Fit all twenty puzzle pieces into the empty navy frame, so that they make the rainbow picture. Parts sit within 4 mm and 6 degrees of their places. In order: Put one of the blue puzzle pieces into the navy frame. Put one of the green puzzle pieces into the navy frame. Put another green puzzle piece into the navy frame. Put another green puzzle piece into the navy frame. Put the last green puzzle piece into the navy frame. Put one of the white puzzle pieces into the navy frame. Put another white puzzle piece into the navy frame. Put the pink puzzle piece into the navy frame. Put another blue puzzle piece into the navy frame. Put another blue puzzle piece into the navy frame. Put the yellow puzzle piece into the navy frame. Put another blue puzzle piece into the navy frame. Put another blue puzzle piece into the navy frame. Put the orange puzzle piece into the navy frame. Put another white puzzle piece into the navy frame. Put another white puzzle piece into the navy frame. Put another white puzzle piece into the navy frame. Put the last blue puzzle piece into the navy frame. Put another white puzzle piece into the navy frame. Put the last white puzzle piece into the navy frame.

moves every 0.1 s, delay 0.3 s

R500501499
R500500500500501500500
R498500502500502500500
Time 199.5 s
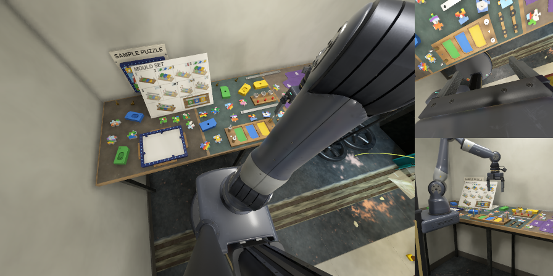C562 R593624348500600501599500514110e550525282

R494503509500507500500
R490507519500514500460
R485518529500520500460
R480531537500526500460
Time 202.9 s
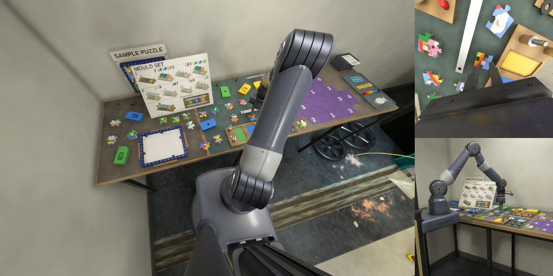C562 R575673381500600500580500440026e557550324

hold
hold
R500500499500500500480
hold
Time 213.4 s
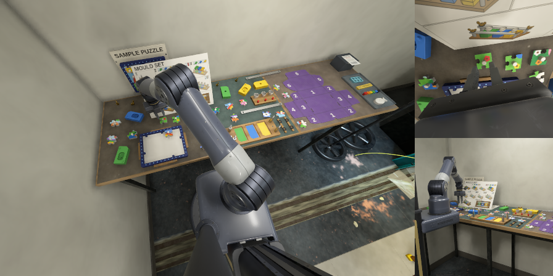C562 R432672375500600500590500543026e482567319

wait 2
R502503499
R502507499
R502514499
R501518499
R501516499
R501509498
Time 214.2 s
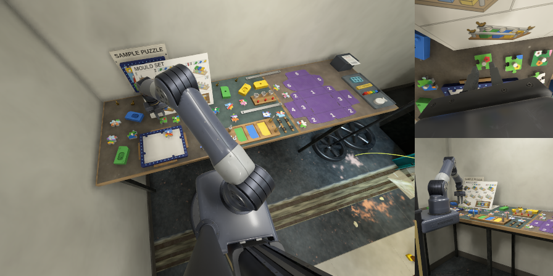C562 R432674375500600500590500543026e482568320

R502504498
hold
hold
R501500499500500500480
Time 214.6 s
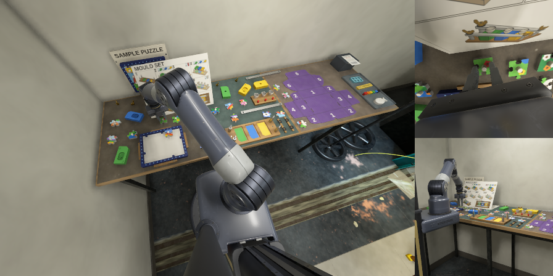C562 R432680375500600500590500543026e481572321

hold
hold
hold
hold
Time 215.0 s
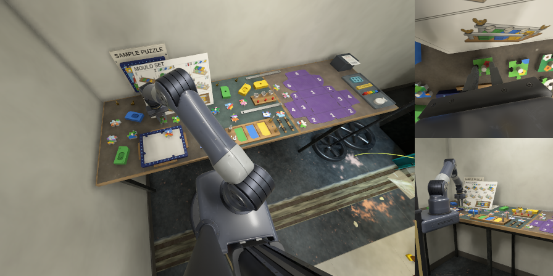C562 R432680375500600500590500543025e480572321

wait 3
R501494498
R501486498
R501474497501499500500
R501466496501496500500
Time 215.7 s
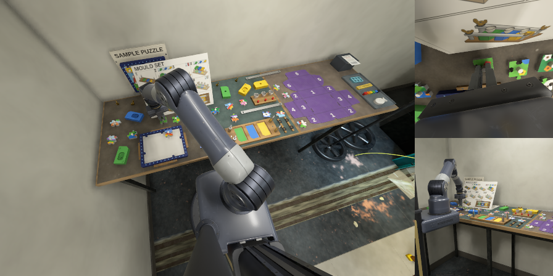C562 R432680375500600500590500543010e480572321

R501471491500489500500
R499483485499482500500
R498493479499474500500
R497498475500468500500
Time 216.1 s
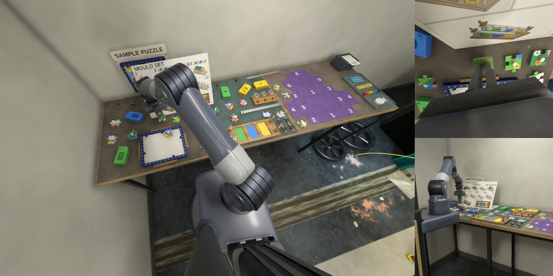C562 R432670375500600501589500546010e483566318

R497500474500466500500
R497500473499465500500
R497500473499464500500
R497500472500464500500
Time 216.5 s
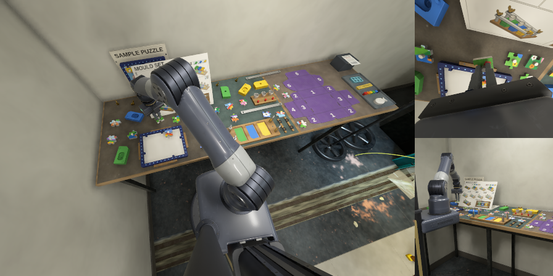C562 R431665367500600500566500575010e483560313

R497500473500464500500
R497500473500464500500
R497501473499464500500
R496500472499464500500
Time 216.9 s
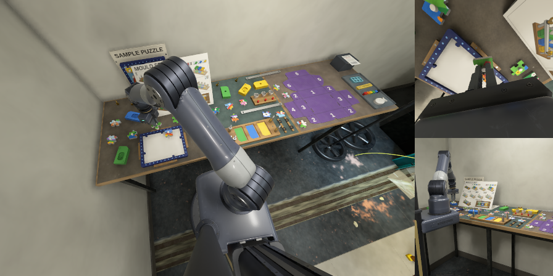C562 R429665355500600500517500598010e482556307

R496500472499464500500
R497500473500464500500
R497500473500464501500
R497500473500464501500
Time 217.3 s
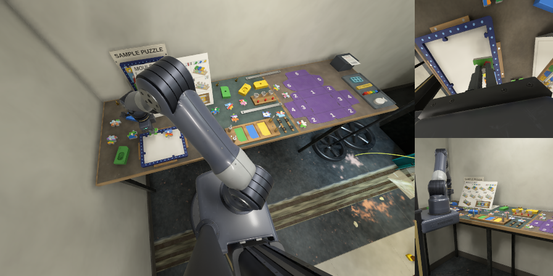C562 R426665344500600500463500593010e481552302

R497500473499464500500
R497500473499464500500
R497502473500464500500
R497503473500464500500
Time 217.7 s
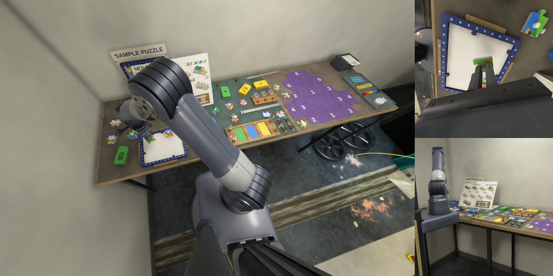C562 R425665332500600500420500560010e480550296

R496506473500465500500
R497509475500466500500
R498512479500472500500
R498511483499478500500
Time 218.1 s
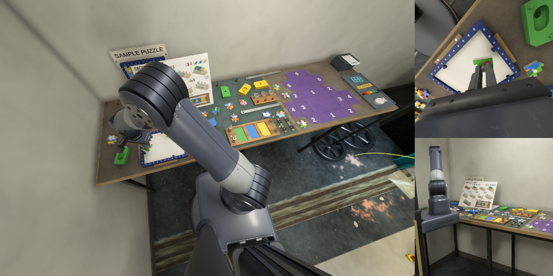C562 R423666321500600500400500509010e479548290

R499508489499486500500
R501504494500494501500
R502501497500498501500
R501500499
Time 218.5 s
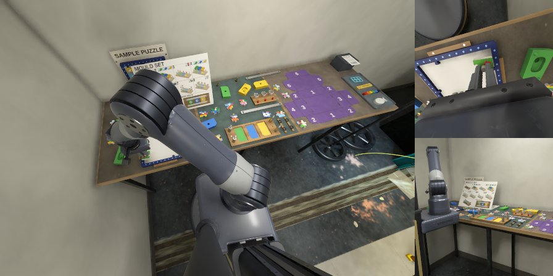C562 R421670312500600500406500466010e476549287

hold
hold
hold
hold
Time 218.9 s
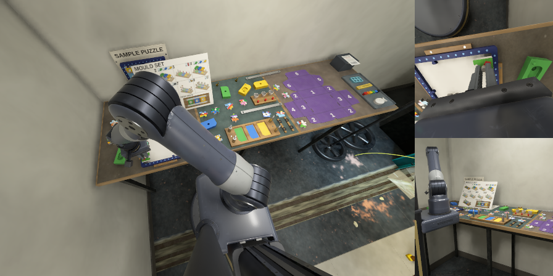C562 R421671310500600499408499460010e476549286

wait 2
R501502499
R502504498
R502508498
R501511498
R501511499
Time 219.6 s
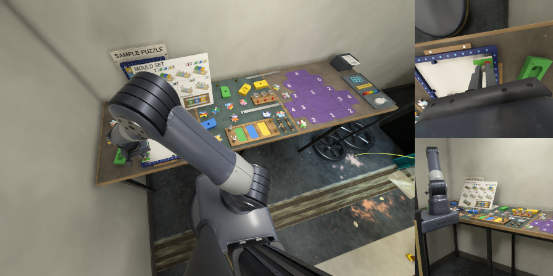C562 R421672311500600499408499460010e476550286

R501509499
R501507499
R501506499
R501504499
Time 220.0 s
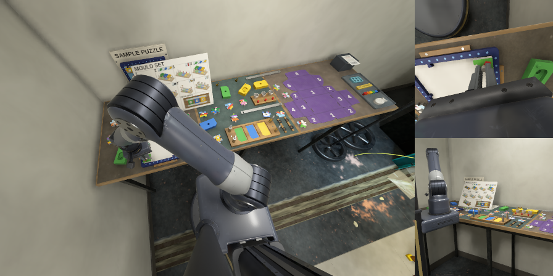C562 R421676310500600499408500460010e474552287

R501503499
hold
hold
R502501499501500499516
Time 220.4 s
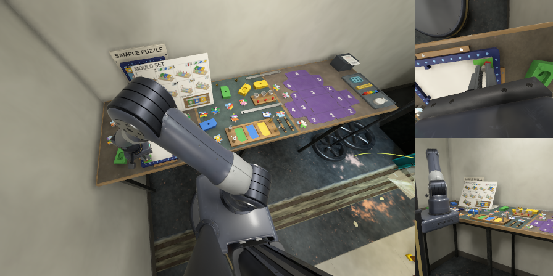C562 R421678310500600499408499460010e473553287

hold
R501501499500500500500
hold
hold
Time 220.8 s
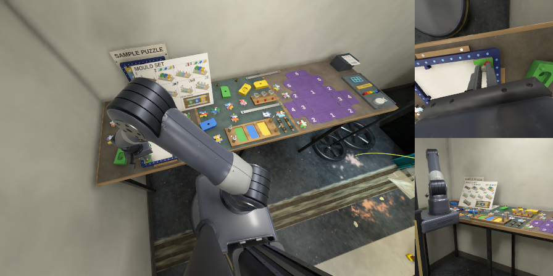C562 R421678310500600500408500460017e472553287

hold
R501496499
R501491499
R502484501500502500500
R504479504500504500500
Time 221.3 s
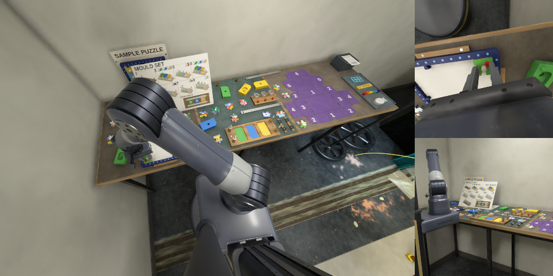C562 R421678310500600500408500460026e472553287

R508481513500509500500
R513489523500515500500
R517495534500522500500
R521499542501527500500
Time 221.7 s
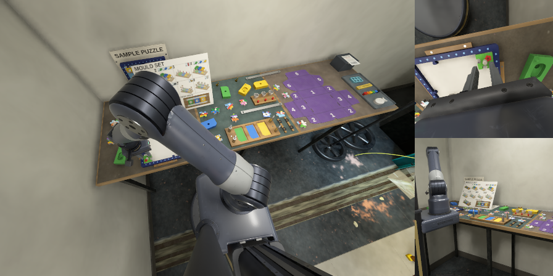C562 R422671312500600500406500465026e476550287

R523500546501529500500
R523500547500529500500
R523500548500530500500
R524501547501530500500
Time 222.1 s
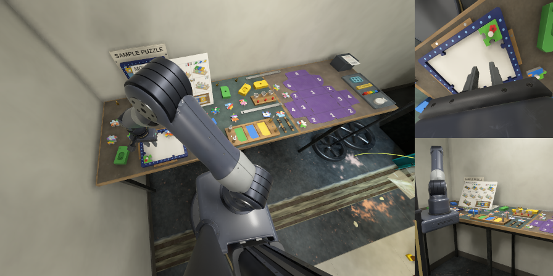C562 R430669328500600500400500499026e481548293

R524501546501530500500
R523502547501530500500
R523504546501529499500
R522506544501528500500
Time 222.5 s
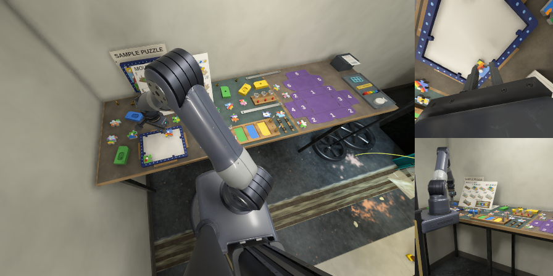C562 R440669350500600500410500543026e486550304

R518506537500524500500
R514506528500518500500
R509505517501511500500
R505503507501505500500
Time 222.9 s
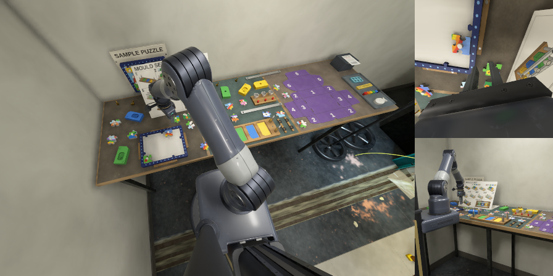C562 R449671370500600500437500577026e491555315

hold
hold
R501500499500500500500
hold
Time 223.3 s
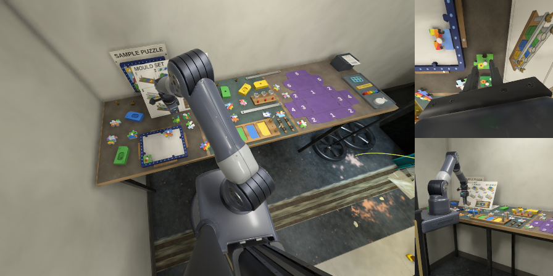C562 R452672377500600500449500586026e492559320

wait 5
R501503499
R501507500
R501514500
R501519500
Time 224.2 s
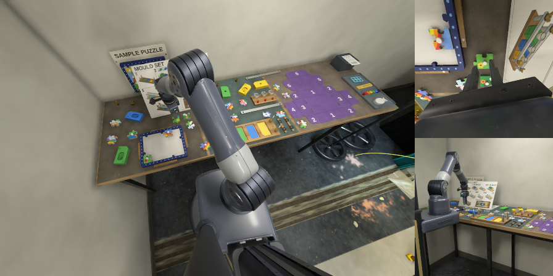C562 R452672377500600500449500586026e492559321

R501516499
R501510499
hold
hold
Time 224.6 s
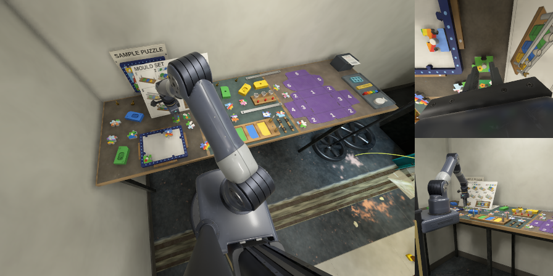C562 R452678378500600500449500586026e491562323

R502500499500500500480
hold
hold
R501500498
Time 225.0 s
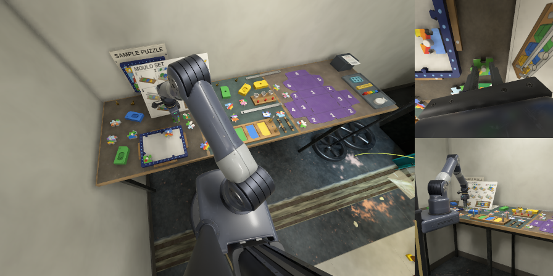C562 R452680378500600500449500586026e490564323

hold
hold
hold
R501500499
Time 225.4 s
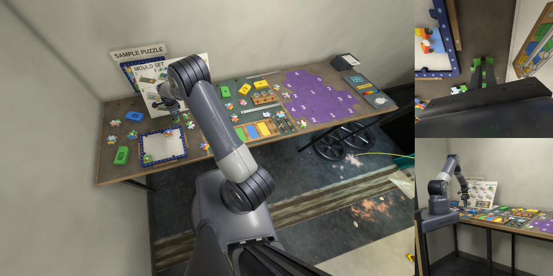C562 R452680378500600499449501586010e490564323

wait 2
R501494499
R501487498
R501474496501502500500
R500466493501504500500
R497471485500510500500
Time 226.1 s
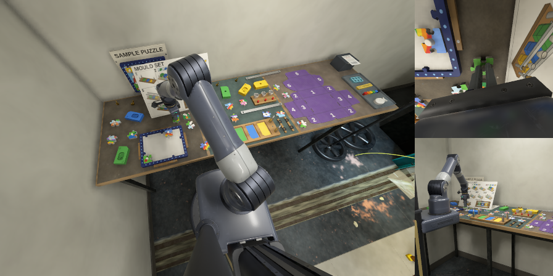C562 R452679378500600499449501586010e491563323

R493483476500517500500
R490493465500524500500
R488498457500530500500
R487500453500532500500
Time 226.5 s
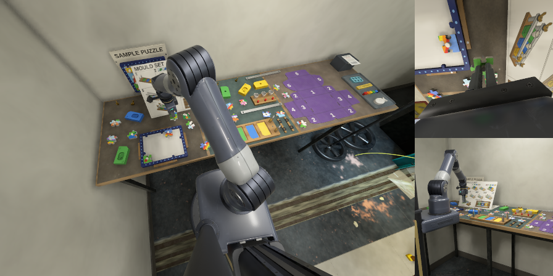C562 R451666373500600500459500591010e493555318

R487500453500533500500
R487500452500534500500
R486501452500534501500
R486502453500534501500
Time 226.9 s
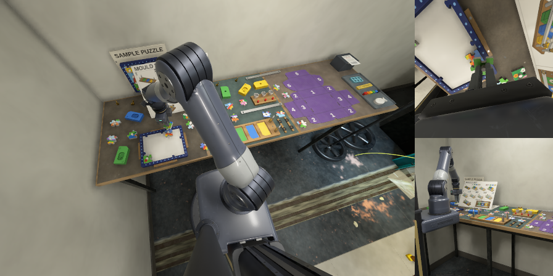C562 R445665355500600500502500600010e491549308

R487503453500534500500
R487506453500534500500
R487509455500532500500
R489511463500527501500
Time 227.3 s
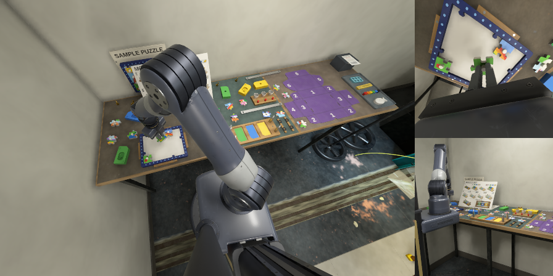C562 R438666334500600500552500586010e488545298

R492511471500521501500
R496508481500513500500
R499504490500507500500
R500502496
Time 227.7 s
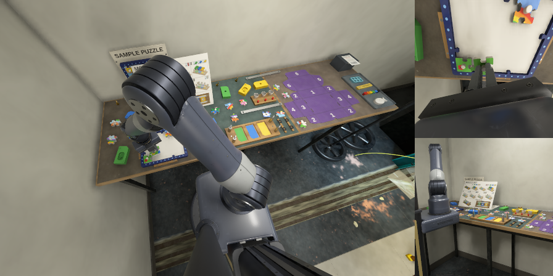C562 R433670317500600500583500556010e483545290

hold
R501500499
hold
hold
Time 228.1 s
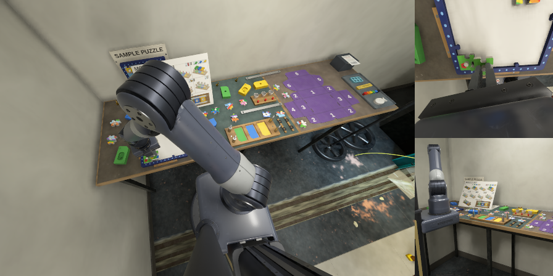C562 R432671313500600500588500547010e481546288

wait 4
R501502499
R501504500
R500508500
R501510499
R501510499
R501509499
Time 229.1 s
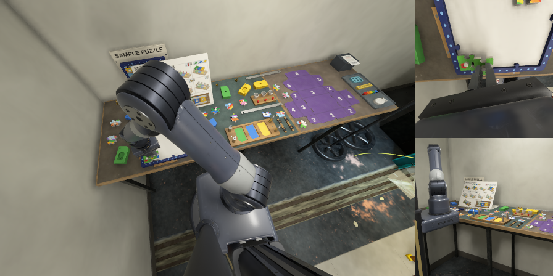C562 R432672313500600500588500548010e480546288

R501508499
R501506499
R501504499
R501503499
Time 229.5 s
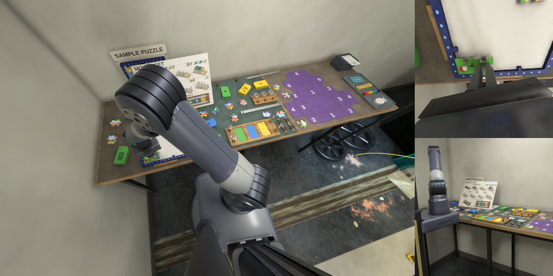C562 R432676314500600500588500548010e478548289

hold
hold
R501501499500500500515
hold
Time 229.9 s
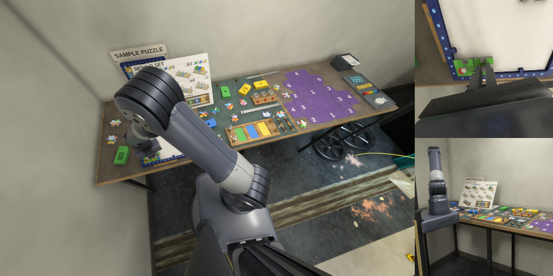C562 R432678314500600500588500548010e477550289

hold
hold
hold
hold
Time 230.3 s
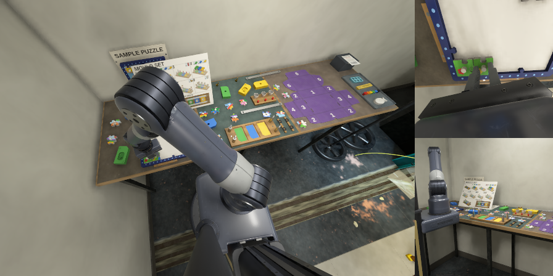C562 R432678314500600500588500548025e477550290

R501496499
R501491499
R503484500
R506479503
R512482509
R520489517
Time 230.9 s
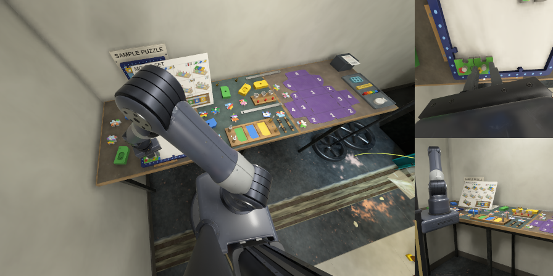C562 R432676314500600500588500548025e478548289

R528495525
R533499530
R536501532
R537500534
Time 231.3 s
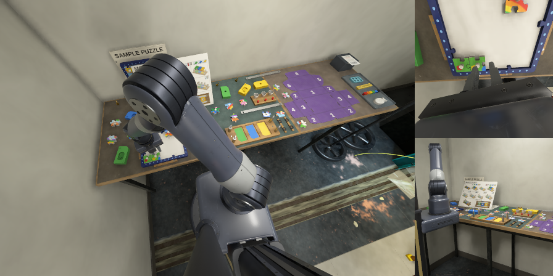C562 R437669318500600500588500548025e485543290

R538500535
R538501535
R538501534
R538500534
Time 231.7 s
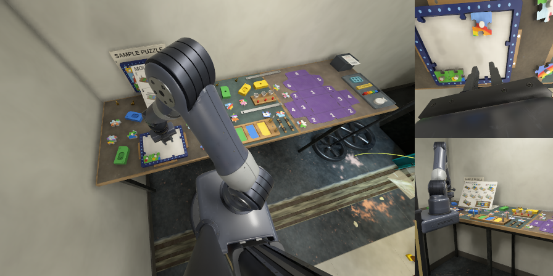C562 R451669333500600500588500548025e493541297

R537500534
R537500534
R537500534
R537500534
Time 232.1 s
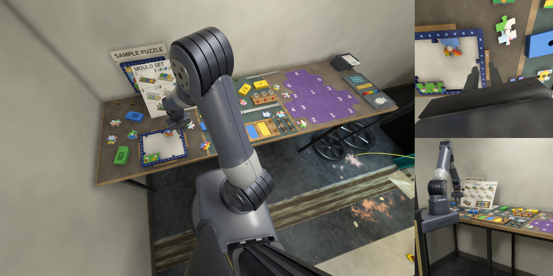C562 R468669349500600500588500548025e501541305

R537501534
R537501534
R537501535
R537501534
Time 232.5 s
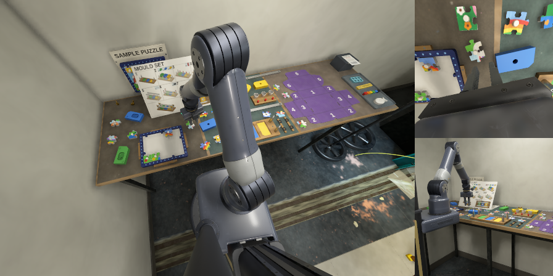C562 R484669364500600500588500548025e510543313

R536504534
R534506532500501500500
R529507527
R523506520
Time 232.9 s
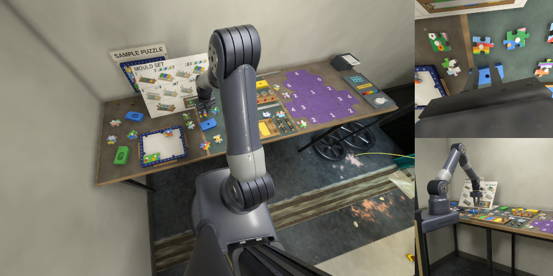C562 R500669380500600500588500548025e518546321

R514504512
R507502505
hold
R501501499
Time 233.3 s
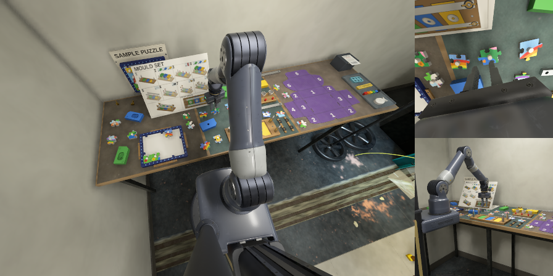C562 R513672392500600500588501547025e524552329

hold
hold
hold
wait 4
R500501499
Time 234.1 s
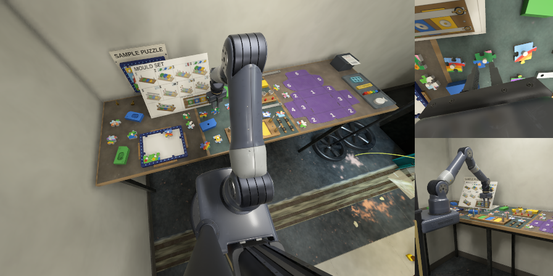C562 R515672394500600500588500547025e525553330

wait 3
R501503500
R501507501
R501514502
R501519502
R501517500
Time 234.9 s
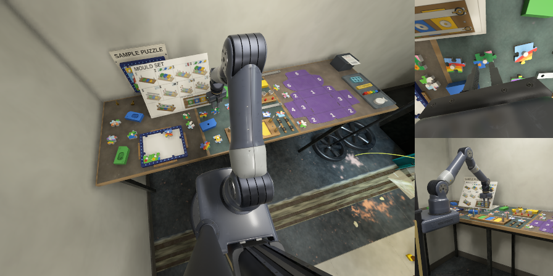C562 R515673394500600500588500547025e525554330

R501510499
hold
R501501499
R500501499500500500481
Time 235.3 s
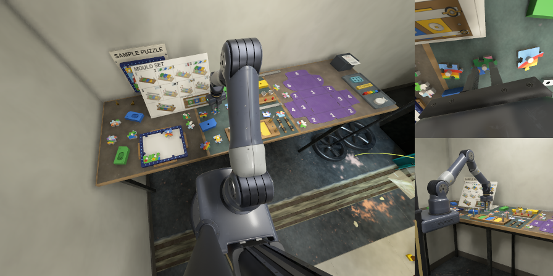C562 R515679395500600500588500547025e525558333

hold
hold
hold
hold
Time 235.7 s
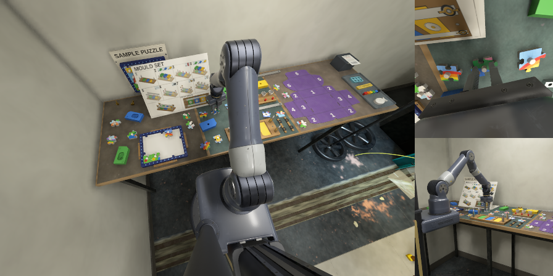C562 R515681395500600500588500547020e524559334

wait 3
R501494498
R501486498
R500474497
R497466494
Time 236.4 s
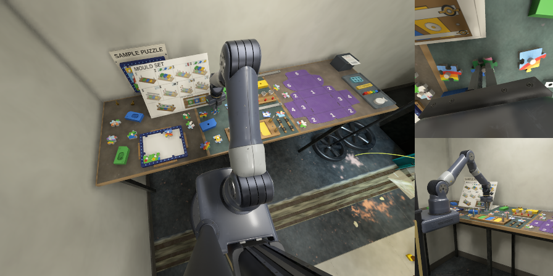C562 R515680395500600500588500547010e524559334

R490471486
R483482477500501500500
R475493468500502500500
R470498461500503500500
